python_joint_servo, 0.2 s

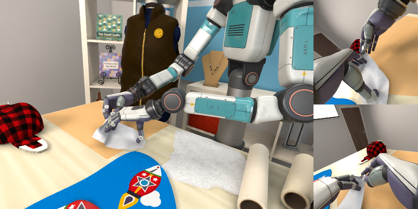R joints 27 15 -57 78 -13 -18 109, 551 105 851, 22 81 -54, 98 -18 13, 0, tips 15 46 121, 21 53 121, 3 49 124, -13 48 120, -28 50 106. L joints 0 25 -21 100 16 -33 9, 495 149 811, 32 -11 -94, -89 30 -34, 87, tips 16 9 118, 21 -88 122, 4 -98 123, -13 -99 120, -28 -97 101. Torso joints 502. Camera 481 741 1122, -15 -93 -32, -99 14 6
right.servo_j([0.470, 0.261, -0.994, 1.353, -0.228, -0.306, 1.898])
right.gripper.move(0.000)
right.move_thumb(0.015, 0.046, 0.121)
right.move_index(0.021, 0.053, 0.121)
right.move_middle(0.003, 0.049, 0.124)
right.move_ring(-0.013, 0.048, 0.120)
right.move_little(-0.028, 0.050, 0.106)
left.servo_j([0.004, 0.440, -0.370, 1.752, 0.277, -0.576, 0.152])
left.gripper.move(0.087)
left.move_thumb(0.016, 0.009, 0.118)
left.move_index(0.021, -0.088, 0.122)
left.move_middle(0.004, -0.098, 0.123)
left.move_ring(-0.013, -0.099, 0.120)
left.move_little(-0.028, -0.097, 0.101)
torso.move(0.502)

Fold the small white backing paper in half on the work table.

right.servo_j([0.470, 0.260, -0.992, 1.352, -0.229, -0.305, 1.899])
right.move_thumb(0.023, 0.086, 0.091)
right.move_index(0.019, 0.029, 0.109)
right.move_middle(0.006, 0.034, 0.115)
right.move_little(-0.028, 0.051, 0.106)
left.servo_j([-0.001, 0.443, -0.375, 1.734, 0.279, -0.547, 0.145])
left.gripper.move(0.093)
left.move_thumb(0.018, 0.016, 0.118)
left.move_index(0.021, -0.086, 0.123)
left.move_little(-0.029, -0.096, 0.101)
